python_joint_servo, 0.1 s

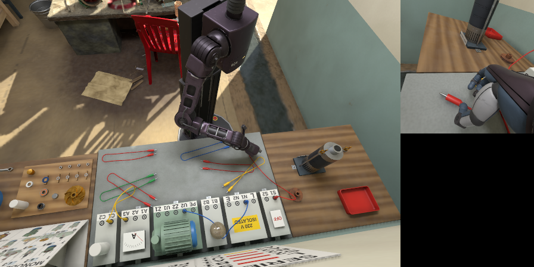R joints 2 31 -27 100 43 -47 12, 406 -95 30, -12 35 -93, 95 32 0, 18, tips 14 18 90, 14 60 92, 5 37 63, -8 33 56, -18 33 50. Torso joints 788. Base. Camera 495 -618 1026, -31 33 -89, 68 73 3
arm.servo_j([0.036, 0.542, -0.478, 1.752, 0.749, -0.826, 0.205])
arm.gripper.move(0.018)
arm.move_thumb(0.014, 0.018, 0.090)
arm.move_index(0.014, 0.060, 0.092)
arm.move_middle(0.005, 0.037, 0.063)
arm.move_ring(-0.008, 0.033, 0.056)
arm.move_little(-0.018, 0.033, 0.050)
torso.move(0.788)
base.move(0.000, 0.000, 0.000)

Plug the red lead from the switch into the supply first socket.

arm.servo_j([0.026, 0.510, -0.498, 1.717, 0.713, -0.791, 0.192])
arm.gripper.move(0.013)
arm.move_thumb(0.014, 0.021, 0.090)
arm.move_index(0.015, 0.055, 0.092)
arm.move_little(-0.018, 0.033, 0.051)
